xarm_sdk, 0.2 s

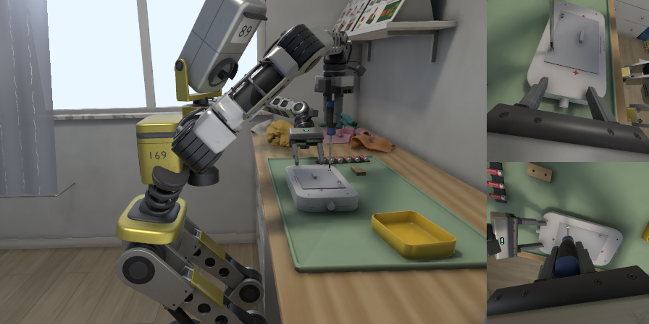R 415 58 215, 0 0 -100, 47 -88 0, 29. L 368 142 63, 0 -75 -66, -100 0 0, 70. Base. Camera 136 -999 383, 1 96 -27, 100 -2 -2
right.set_servo_cartesian([414.8, 58.1, 214.5, -179.9, 0.0, 27.8])
right.set_gripper_position(227)
left.set_servo_cartesian([367.7, 142.0, 63.3, -179.9, -48.8, -90.3])
left.set_gripper_position(540)
base.move(0.0, 0.0, 0.0)

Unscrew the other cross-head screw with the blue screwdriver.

right.set_servo_cartesian([415.6, 57.2, 214.4, -179.8, 0.0, -1.2])
right.set_gripper_position(2)
left.set_servo_cartesian([366.9, 142.2, 55.4, -180.0, -48.0, -90.4])
base.move(-0.2, 0.0, 0.0)
